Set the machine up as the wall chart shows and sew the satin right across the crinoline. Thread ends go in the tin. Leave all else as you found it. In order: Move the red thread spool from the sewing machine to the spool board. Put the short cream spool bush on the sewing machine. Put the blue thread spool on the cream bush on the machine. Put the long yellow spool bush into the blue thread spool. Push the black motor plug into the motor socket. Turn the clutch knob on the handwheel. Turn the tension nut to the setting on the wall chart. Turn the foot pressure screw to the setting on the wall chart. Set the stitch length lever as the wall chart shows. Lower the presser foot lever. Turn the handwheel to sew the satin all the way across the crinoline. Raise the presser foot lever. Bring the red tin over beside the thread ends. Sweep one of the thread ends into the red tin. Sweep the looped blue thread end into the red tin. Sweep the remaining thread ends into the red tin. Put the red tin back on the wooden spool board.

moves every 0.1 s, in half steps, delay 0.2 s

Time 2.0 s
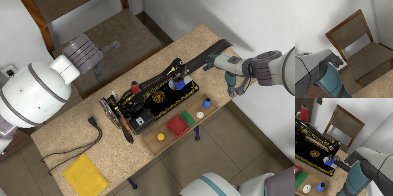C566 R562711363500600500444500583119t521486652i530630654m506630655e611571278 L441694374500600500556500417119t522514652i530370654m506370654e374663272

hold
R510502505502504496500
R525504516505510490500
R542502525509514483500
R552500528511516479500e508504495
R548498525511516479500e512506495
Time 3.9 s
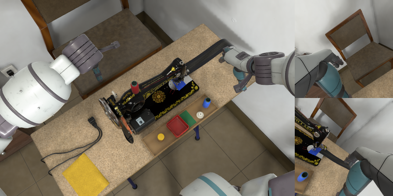C566 R577711371519598508458500591119t521486652i530630654m506630655e618576276 L441694374500600500556500417119t522514652i530370654m506370654e374663271

R500500500e541534489
Re543536489
Re547542487
Re547548487
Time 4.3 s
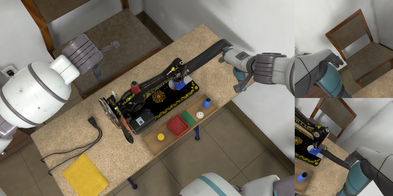C566 R577711371519598508458500591119t521486652i530630654m506630655e626582273 L441694374500600500556500417119t522514652i530370654m506370654e374663271

Re547552487
Re549556488
R498498500e547560491
Re545562491
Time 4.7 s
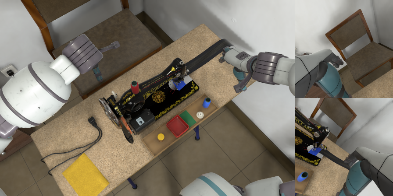C566 R577711371519598508458500591119t521486652i530630654m506630655e636592270 L441694374500600500556500417119t522514652i530370654m506370654e374663271

Re543564489
Re540566493
Re536568495
R498500502e534568498
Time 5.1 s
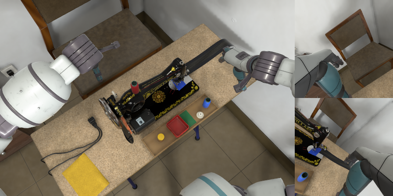C566 R577711371518598509458500591119t521486652i530630654m506630655e647605268 L441694374500600500556500417119t522514652i530370654m506370654e374663271

Re532568498
R500500500500500498500e528566498
R500498500e526566498
Re522564500
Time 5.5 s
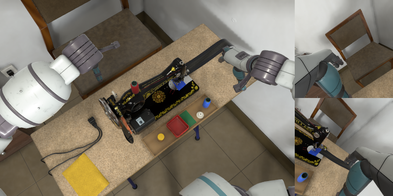C566 R577711371518598509458500591119t521486652i530630654m506630655e654620266 L441694374500600500556500417119t522514652i530370654m506370654e374663271

Re518562503
Re516562503
Re514562503
Re510554503
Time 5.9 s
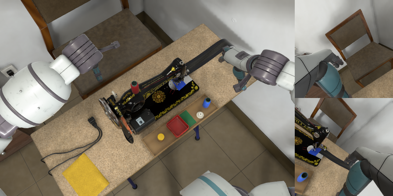C566 R577711371519598508458500591119t521486652i530630654m506630655e659634266 L441694373500600500556500417119t522514652i530370654m506370654e374663271

R498500500
hold
hold
hold
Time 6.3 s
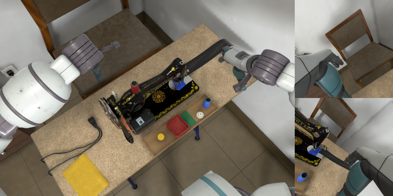C566 R577711371519598509458500591119t521486652i530630654m506630655e662645266 L441694374500600500556500417119t522514652i530370654m506370654e374663271

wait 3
Ri502500500m501500500
Ri503500500m502500500
Ri503500500m503500500
hold
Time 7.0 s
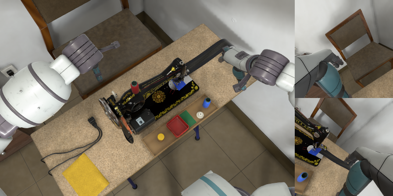C566 R577711371519598508458500591119t521486652i530629654m506630655e662645267 L441694374500600500556500417119t522514652i530370654m506370654e374663272

hold
hold
hold
R486480499500496500500t500501500i500496501m500499500 L491496481500506500500
R470458500498492502500t500504501i500492501m500495500 L479492459500514500500
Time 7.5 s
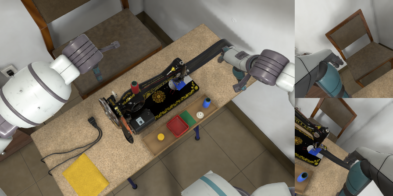C566 R577711371519598508458500591119t521486652i533629654m509630655e662645267 L441694374500600500556500417119t522514652i530370654m506370654e374663272

R454436499498486502500t500507501i500490501m500492500e496510528 L465488438500520500500
R444424498496482502500t500510501i501490500m500490500e495518540 L460486425500524498500
R436422499496482502500t500511501i501490500m500489500e490520557 L458484417500526498500
R430424499496480502500t500511500i500490500m500489500e485522569 L456488415498530500500
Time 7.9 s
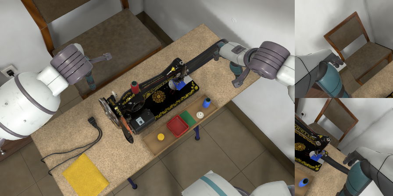C566 R569701371517598509450501587110t522492653i533620655m509624654e661645270 L436693364500600501546501411119t522514652i530370654m506370654e367664264

R422434498494480502500t500511500i500490500m500489500e480524582 L456492415498532500500
R413448494494480504500t500511500i500489500m500489500e469526593 L456498415498532498500
R403466493496480504500t500511500i500489500m500489500e463532599 L454500415498532498500
R399480491496480502500t500510500i500489500m500489500 L456504415498534498500
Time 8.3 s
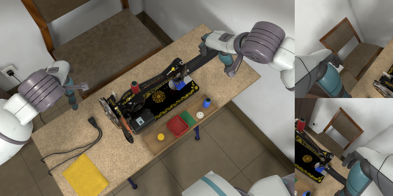C566 R553685370514599508438502578082t522506653i534607655m509610654e658650284 L427690345499600501524501403119t522514652i530370654m506370654e353666244

R397490489496480502500t500510500i500495500m500489500 L458504417498534498500
R397498489496480502500t500508500i500496500m500495500 L458508419498534498500
R397500489496482502500t500502500m500496500 L458506419498534498500e474512390
R397500489496482504500t500502500 L456506419498534498500e480506387
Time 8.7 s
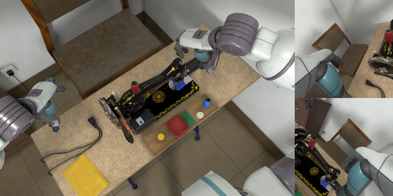C566 R531681368511599508427502568058t522518653i534596655m509597655e649657306 L417691327499600501499501400119t522514652i530370654m506370654e343670221

R397500489496482504500t500503499i500497499m500497499 L458504421498532498500e486506393
R397500487496482502500t500501500i500500499m500499500 L463504427498530498500e491508400
R397502487496480502500t500501500 L468506442498524498500e497506424
R395500490496480502500i500501500 L477504462498516498500
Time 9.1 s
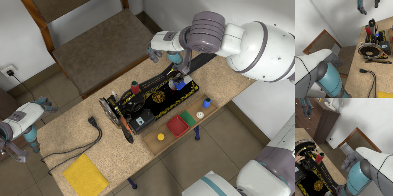C566 R508681365507600506418502557051t522522653i534593654m509594654e633666328 L408692309499600501475500403119t522514652i530370654m506370654e339672197

R397500489496482502500 L489502481498508498500
R397500489496482504500e404522561
R397500489496482504500e408516553
R397500487498482504500
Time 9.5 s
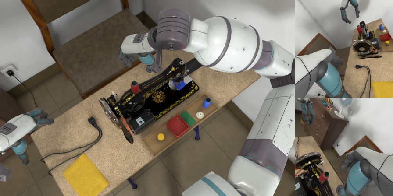C566 R486681363505600504410503544052t522522653i534594654m509594654e612674345 L404693302500600500465500406119t522514652i530370654m506370654e338673184

R397502487498482504500
R399502487496480504500
R401500489496482504500
R407500491498484504500
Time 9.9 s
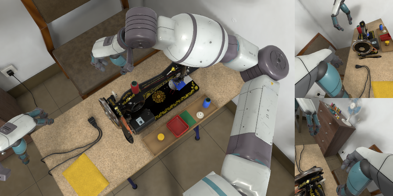C566 R463681361502600502405502531052t522522653i534594654m509594654e590678356 L404693302500600500465500406119t522514652i530370654m506370654e338673185

R427500491498486502500
R451500493500490502500e455500509
R476498498e482494505
Re500498502
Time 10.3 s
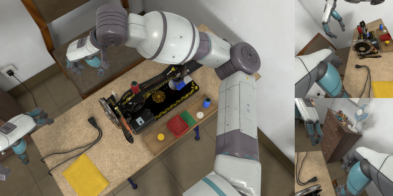C566 R445681359501600500402501520052t522522653i534594654m509594654e570681362 L404693302500600500465500406119t522514652i530370654m506370654e338673185

R502500500
L500498500
hold
B497497501
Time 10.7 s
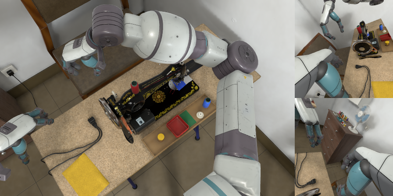C566 R443681358500600500402500519052t522522653i534594654m509594654e567680363 L404693302500600500465500406119t522514652i530370654m506370654e338673185

B493491501
B487483502
B482477503
B479473504
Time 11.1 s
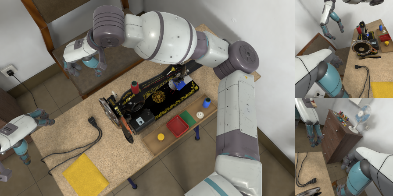C566 R445681358500600500402500519052t522522653i534594654m509594654e569680363 L406693301500600500465500406119t522514652i530370654m506370654e340673184

B476469505
B474467505
B473466505
B474466505
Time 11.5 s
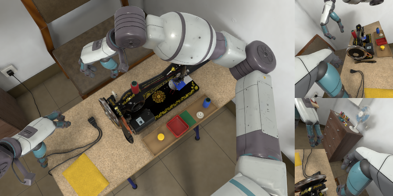C566 R459681356500600500402500517052t522522653i534594654m509594654e582680362 L421693299500600500466500406119t522514652i530370654m506370654e355673181

R502500500 B476468505
B478472504
B481476503
B485481503
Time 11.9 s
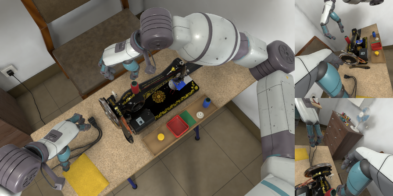C566 R476681354500600501401500516052t522522653i534594654m509594654e598680362 L439693296500600500468500405119t522514652i530370654m506370654e374673177

B490487502
hold
hold
hold
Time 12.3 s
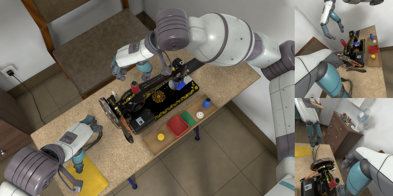C566 R484680353500600501401500515052t522522653i534594654m509594654e608680362 L448693295500600500468500405119t522514652i530370654m506370654e385673176

hold
hold
hold
hold
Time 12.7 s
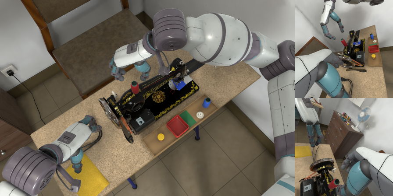C566 R483681353500600500401500515052t522522653i534594654m509594654e608680362 L446693295500600500468500405119t522514652i530370654m506370654e385673176

hold
hold
E489488
E464461
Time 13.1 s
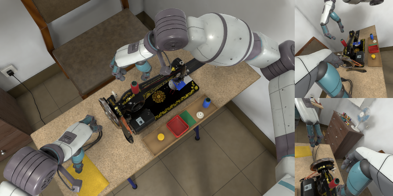C566 R483681353500600500401500515052t522522653i534594654m509594654e608680362 L447693295500600500468500405119t522514652i530370654m506370654e385673176

E435429
E413406
E410401
E426419
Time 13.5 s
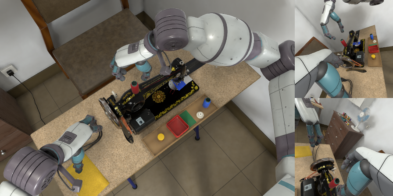C566 R483681353500600500401500515052t522522653i534594654m509594654e608680362 L447693295500600500468500405119t522514652i530370654m506370654e385673176

E455450
hold
hold
hold
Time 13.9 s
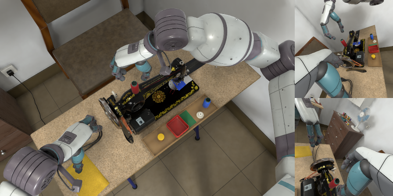C566 R483681353500600501401500515052t522522653i534594654m509594654e608680362 L447693295500600500468500405119t522514652i530370654m506370654e385673176

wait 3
E503502
E521510
E551524
E586540
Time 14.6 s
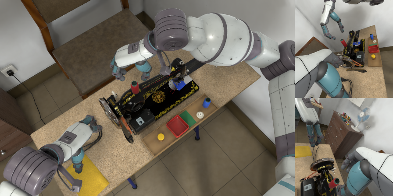C566 R483681353500600501401500515052t522522653i534594654m509594654e608680362 L447693295500600500468500405119t522514652i530370654m506370654e385673176

E615553
E632561
E636562
E625557
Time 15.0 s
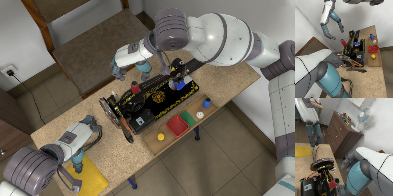C566 R483681353500600501401500515052t522522653i534594654m509594654e608680362 L447693295500600500468500405119t522514652i530370654m506370654e385673176

E600546
E565530
hold
hold
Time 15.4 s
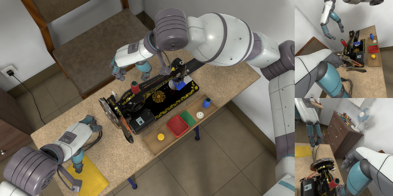C566 R483681353500600501401500515052t522522653i534594654m509594654e608680362 L447693295500600500468500405119t522514652i530370654m506370654e385673176

hold
hold
hold
hold
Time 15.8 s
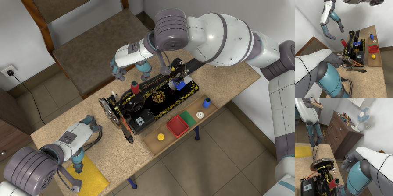C566 R483681353500600500401500515052t522522653i534594654m509594654e608680362 L447693295500600500468500405119t522514652i530370654m506370654e385673176

hold
Li499500500m500503500
Li497500500m500524497
Li494500500m501557479
Li493500499m502568451
Lm502548445
Lm502519461
Lm501504484
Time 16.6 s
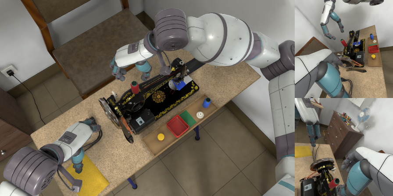C566 R483681353500600500401500515052t522522653i534594654m509594654e608680362 L447693295500600500468500405094t522514652i524371653m507426633e385673176

Lm500501495
hold
R500512500 Lm500500499
R498528499
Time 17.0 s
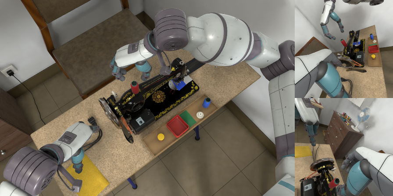C566 R483681353500600500401500515052t522522653i534594654m509594654e608680362 L447693295500600500468500405083t522514652i522374654m508446594e385673176

R496542498
R496546498
R499544497
R501538498
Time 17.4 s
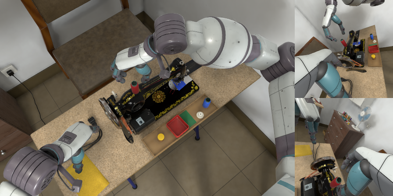C566 R483686353500600501401500515052t522522653i534594654m509594654e609683362 L447693295500600500468500405083t522514652i522374654m508446593e385673176

R500534500
R500530500
R500522500
hold
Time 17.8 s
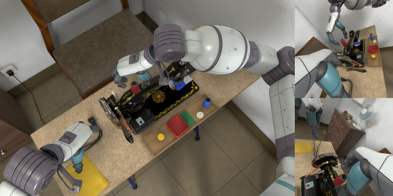C566 R483695353500600500401500515052t522522653i534594654m509594654e611687361 L447693295500600500468500405083t522514652i522374654m508446593e385673176

hold
Rt500501500m500499500
Rt500504500i500497501m500496500
Rt500505500i500496501m500495500
Rt500505500i500496500m500495500
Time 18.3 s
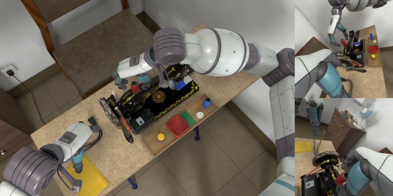C566 R483697353500600501401500515052t522522653i534594654m509594654e612689360 L447693295500600500468500405083t522514652i522374654m508446593e385673176

Rt500504500i500494500m500495500
Rt500504500i500494500m500495500
Rt500504500i500495500m500495500
Rt499504500i500494500m500495500
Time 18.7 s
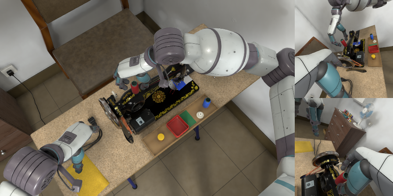C566 R483697353500600500401500515041t522527653i534589655m509588654e612689360 L447693295500600500468500405083t522514652i522374654m508446593e385673176

Rt499504500i500494500m500495500
Rt500505500i500494500m500495500
Rt500505500i500494500m500495500
Rt500505500i500494500m500495500
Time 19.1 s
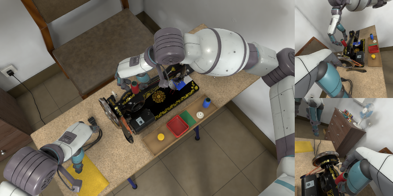C566 R483697353500600500401500515030t521531653i534581655m509582654e612688360 L447693295500600500468500405083t522514652i522374654m508446593e385673176

Rt500505500i500494500m500495500
Rt500500499i500499500m500498500
Rt501505499i500497499m500499499
Rt501509497i499496498m500498498
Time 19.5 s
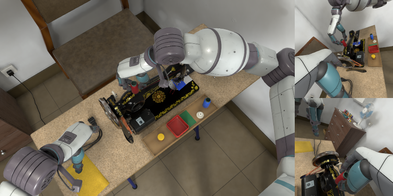C566 R483697353500600501401500515021t521535654i534576655m509576655e612688360 L447693295500600500468500405083t522514652i522374654m508446593e385673176

hold
R500484500t501509498i499496499m500497499
R500462500i499495499
R500442500e488468507
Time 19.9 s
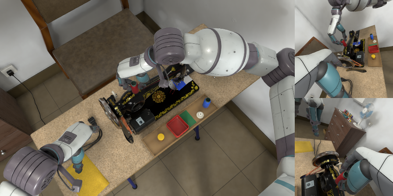C566 R483697353500600500401500515019t521536653i534575655m509576654e612689360 L447693295500600500468500405083t522514652i522374654m508446593e385673176

R501432498e485462508
R520442486
R551464469498500499500
R574486458
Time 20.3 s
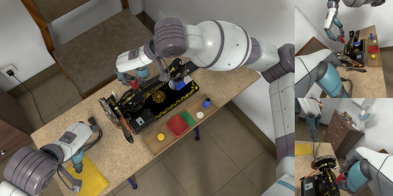C566 R483686353500600501401500515018t521537653i534575655m509576654e609683362 L447693295500600500468500405083t522514652i522374654m508446593e385673176

R587500454
R590518457e600498473
R587532467
R583550481
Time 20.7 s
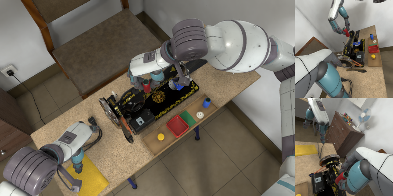C566 R497682344500600500401500515018t521537653i534575655m509576654e621681359 L447693295500600500468500405083t522514652i522374654m508446593e385673176

R577566493
R574574503
R571576506
R566578506
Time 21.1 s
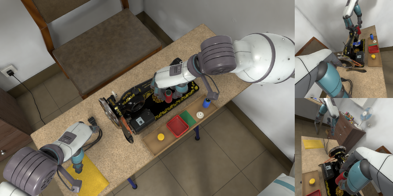C566 R515692339500600500401500515018t521537653i534575655m509576654e645681350 L447693295500600500468500405083t522514652i522374654m508446593e385673175

R563580504500500500500
R550586507
R536594509
R517600511
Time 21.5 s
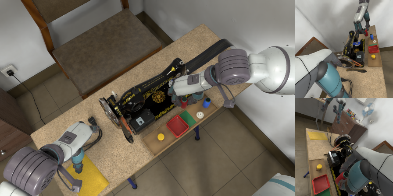C566 R530709340500600500401500515018t521537653i534575655m509576654e666678336 L447693295500600500468500405083t522514652i522374654m508446593e385673175

R502600510e505506494
R495590511e497516501
R494576508e496518503
R498558504e495516502
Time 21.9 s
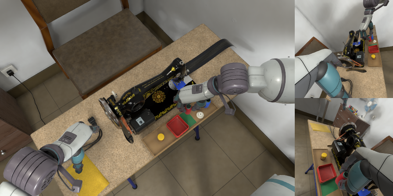C566 R534731342500600500401500515018t521537653i534575655m509576654e672677331 L447693295500600500468500405083t522514652i522374654m508446593e385673176

R499538502
R500520500
hold
hold
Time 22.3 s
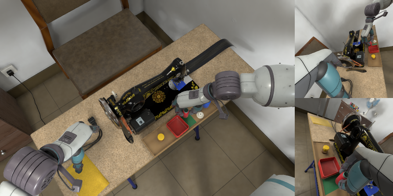C566 R534744344500600500401500515018t521537653i534575655m509576654e671681331 L447693295500600500468500405083t522514652i522374654m508446593e385673176

Rt501506499
Rt500503500i500498500m500499500
Rt500500499i500501500m500501500
Rt500500499
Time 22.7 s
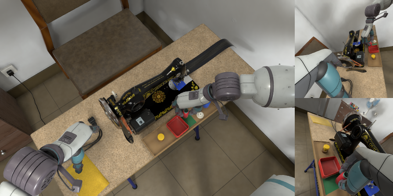C566 R534744344500600500401500515018t521536653i534574655m509575654e672681331 L447693295500600500468500405083t522514652i522374654m508446593e385673176

Rm500501500
R498502499t500499500i500501500m500501500
Rt500498500i500502500m500503500
Rt501494501i500507500m500507500
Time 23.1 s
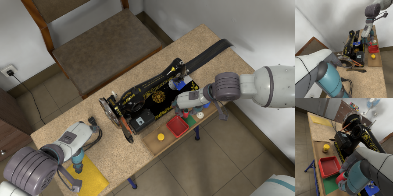C566 R533744344500600500401500515021t521535653i534576655m509577654e672681331 L447693295500600500468500405083t522514652i522374654m508446593e385673176

Rt501490500i500512499m500510500
Rt500492500m500509500
Rt500497500i500506500
Rt500501500
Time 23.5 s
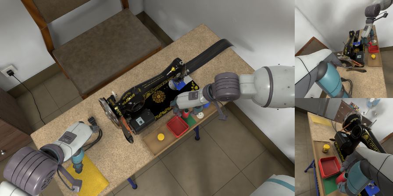C566 R533745344500600500401500515037t522528653i534585655m509585654e671681331 L447693295500600500468500405083t522514652i522374654m508446593e385673176

hold
R500484500
R500460500
R509446500500506500500
R521446502500512500500
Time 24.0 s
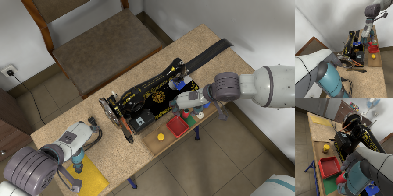C566 R533743344500600500401500515041t521527653i534588655m509588654e671681331 L447693295500600500468500405083t522514652i522374654m508446593e385673176

R538462501500522500500
R549482500500530500500
R555498501500534500500
R555506505500536500500
